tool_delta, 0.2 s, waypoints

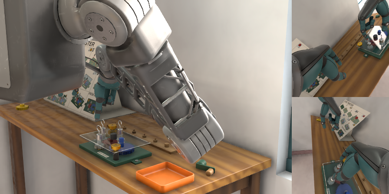R -142 360 1245, -21 98 0, 2 1 100, 32, tips 15 14 125, 15 79 126, 6 43 75, -10 40 66. L -262 336 1402, 0 100 0, -96 0 -27, 16, tips 15 -25 125, 15 -69 126, 6 -43 74, -10 -40 66. Base. Camera 1278, 0 24 97, 100 1 0

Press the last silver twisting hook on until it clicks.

R498528501496500519501t500500500i500499500m500500500r500500499 L500500500500500500499t500500500i500500500m500499500r500500500 B500500500
